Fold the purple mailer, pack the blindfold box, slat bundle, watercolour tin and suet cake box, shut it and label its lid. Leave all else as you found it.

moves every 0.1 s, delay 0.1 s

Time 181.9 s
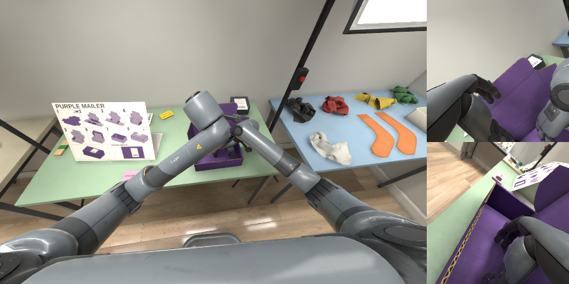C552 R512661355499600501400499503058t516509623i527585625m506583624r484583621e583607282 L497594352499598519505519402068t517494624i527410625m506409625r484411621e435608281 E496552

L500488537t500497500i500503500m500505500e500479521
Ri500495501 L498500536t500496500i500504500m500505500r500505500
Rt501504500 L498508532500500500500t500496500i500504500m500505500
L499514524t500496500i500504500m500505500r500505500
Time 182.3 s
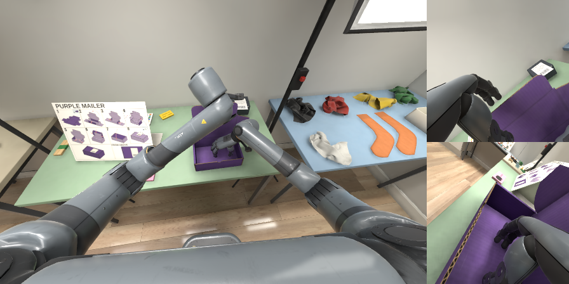C552 R513661355500600501400499503058t516509624i527584625m506583624r484583621e583607282 L497589367498598521507521402061t517492624i527414625m506415625r484416621e437599292 E496552

R503511499i500495500 L499517514t500496500i500504500m500505500r500504500
L499518507t500496500i500504500m500505500r500505500
Rt501504500m500502501 L499519503t500496500i500504500m500504500r500504500
L500516501t500496500i500505500m500505500r500505500
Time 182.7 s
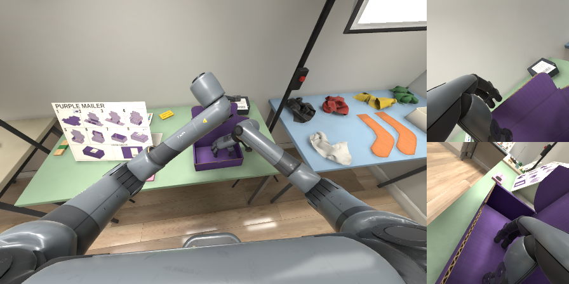C552 R513661355499600501400499503058t517509624i527584625m506584625r484583621e583607282 L497596372498598521507521402051t517487624i527419625m506421625r485421621e437599291 E496552

Rt501505500i499494499 L501511499501500500500t500496500i500505500m500504500r500504500
Rm500502501 L501507497t500496500i500505500m500505500r500505500
L501504497501500500500t500496500i499506500m500504500r500504500
Rt501505500i500498500m500501501 L501501497t500496500i499506500m500505500r500505500
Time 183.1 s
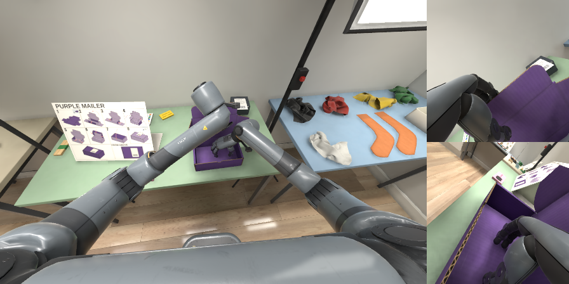C552 R513661355499600502400499503055t517510624i526579624m506584625r484583621e583607282 L497600370498598522507522403041t517482624i526424625m506427625r485427621e435601289 E496552

L501501497501500500500t500495500i499506500m500504500r500504500
Ri500501500m500500501 L501501498t500495500i499506500m500505500r500505500
Ri500502500 L501501498t500495500i499505500m500504500r500504500
L501501497501500500500t500495500i499506500m500505500r500505500
